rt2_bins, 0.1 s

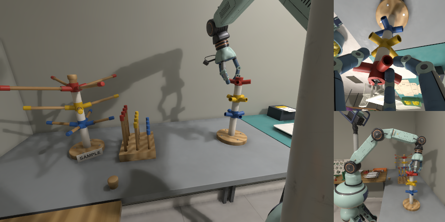R 533 -96 305, -21 -27 -94, 67 -74 6, 34, tips 0 -45 147, 13 7 146, -13 8 147. Base. Camera -135 335 401, 93 -16 -33, -18 -98 -2

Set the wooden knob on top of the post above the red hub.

0 128 128 128 128 128 128 189 128 128 128 128 128 128 128 128 128 128 128 128
